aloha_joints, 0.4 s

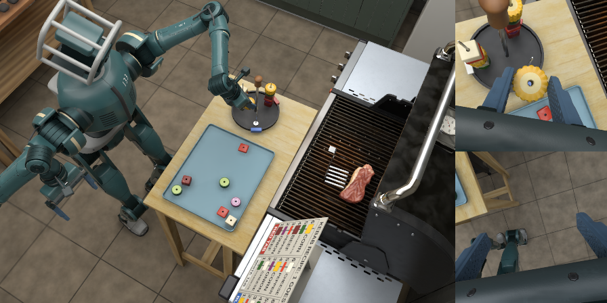R joints 156 82 -105 121 -66 114 -137, 303 -361 285, 29 -1 -96, 0 -100 1, 110. L joints 124 41 -112 102 -96 103 117, 495 288 194, 25 51 -82, 90 -44 0, 44. Torso joints 413. Base. Camera 943 -515 1453, -27 40 -87, 83 56 0
[2.163, 0.718, -1.952, 1.787, -1.676, 1.801, 2.034, 0.40, 2.716, 1.430, -1.838, 2.117, -1.159, 1.995, -2.387, 1.00, 0.413, 0.000, 0.000, 0.000]

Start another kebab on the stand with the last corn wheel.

[2.160, 0.752, -1.963, 1.760, -1.707, 1.785, 1.976, 0.36, 2.716, 1.429, -1.838, 2.117, -1.159, 1.995, -2.387, 1.00, 0.413, 0.000, 0.000, 0.000]
